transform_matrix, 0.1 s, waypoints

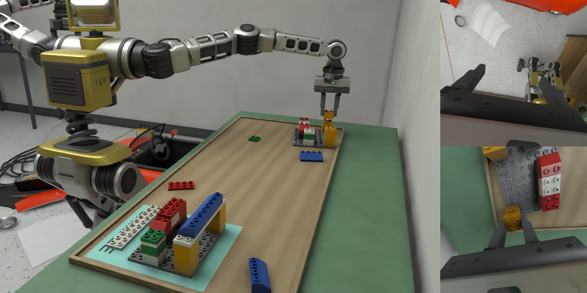R 330 -704 907, 0 0 -100, -19 98 0, 30. L 289 364 1074, 0 0 -100, 0 -100 0, 110. Base. Camera -951 -834 1272, 86 36 -37, 38 -92 0
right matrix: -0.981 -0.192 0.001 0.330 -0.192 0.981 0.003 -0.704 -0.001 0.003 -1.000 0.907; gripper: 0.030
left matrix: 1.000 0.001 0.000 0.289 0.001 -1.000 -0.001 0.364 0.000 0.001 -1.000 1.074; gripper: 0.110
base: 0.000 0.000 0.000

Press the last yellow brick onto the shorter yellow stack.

right matrix: -0.981 -0.193 0.002 0.331 -0.193 0.981 0.001 -0.704 -0.003 0.000 -1.000 0.905; gripper: 0.000
left matrix: 1.000 0.001 0.000 0.288 0.001 -1.000 0.000 0.364 0.000 0.000 -1.000 1.073
